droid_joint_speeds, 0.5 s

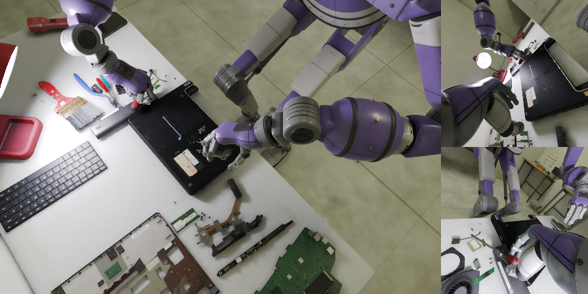R joints 96 44 -95 78 113 -63 -106, 440 -175 45, 0 0 -100, -59 81 0, 16, tips 15 30 124, 24 61 125, 6 61 125, -10 41 58. L joints 32 52 -30 130 32 -44 -26, 415 144 126, 41 10 -91, -35 93 -6, 36, tips 15 -21 124, 24 -72 125, 7 -72 125, -10 -40 66. Torso joints 229. Base. Camera 655 340 788, -35 -30 -89, -76 65 8

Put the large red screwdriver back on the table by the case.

[0.09, 0.06, -0.05, 0.12, 0.03, -0.01, 0.07, 0.99, 0.000, 0.000, 0.000, 0.000, 0.000, 0.000, 0.000, 0.000, 0.000, 0.000, 0.002, -0.004, 0.00, 0.00, 0.00, 0.00, 0.00, 0.00, 0.00, 0.63, 0.000, 0.000, 0.000, 0.000, 0.000, 0.000, 0.000, 0.000, 0.000, 0.000, 0.000, 0.000, 0.000, 0.000, 0.000, 0.000]
